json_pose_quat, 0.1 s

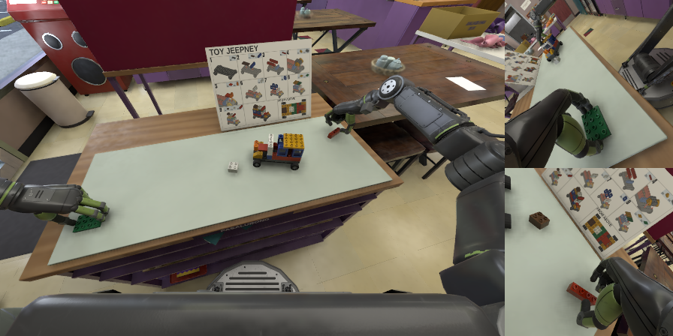R 638 -335 36, -1 -1 -100, 77 64 -1, 22, tips 17 21 107, 17 72 108, 6 44 74, -10 41 66, -21 39 60. L 270 457 24, 0 0 -100, -25 97 0, 59, tips 15 -10 125, 24 -84 126, 6 -84 125, -10 -40 60, -21 -40 55. Base. Head 0 52. Camera 96 0 475, 62 0 -79, 0 -100 0
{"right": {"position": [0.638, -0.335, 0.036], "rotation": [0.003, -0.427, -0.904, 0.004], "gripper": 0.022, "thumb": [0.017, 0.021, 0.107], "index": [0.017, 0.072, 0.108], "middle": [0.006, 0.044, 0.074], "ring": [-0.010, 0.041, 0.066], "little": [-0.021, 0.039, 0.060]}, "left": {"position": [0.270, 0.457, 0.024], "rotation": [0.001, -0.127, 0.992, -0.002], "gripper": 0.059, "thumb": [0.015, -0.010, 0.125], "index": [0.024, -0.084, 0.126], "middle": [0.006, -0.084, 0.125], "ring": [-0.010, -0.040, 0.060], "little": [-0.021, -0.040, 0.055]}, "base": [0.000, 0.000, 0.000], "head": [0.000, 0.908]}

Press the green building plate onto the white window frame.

{"right": {"index": [0.017, 0.072, 0.107], "little": [-0.021, 0.040, 0.060]}, "left": {"position": [0.272, 0.452, 0.033], "rotation": [0.001, -0.131, 0.991, -0.003], "gripper": 0.042, "thumb": [0.015, -0.017, 0.124], "index": [0.024, -0.081, 0.126], "middle": [0.006, -0.080, 0.125], "ring": [-0.010, -0.040, 0.059]}}
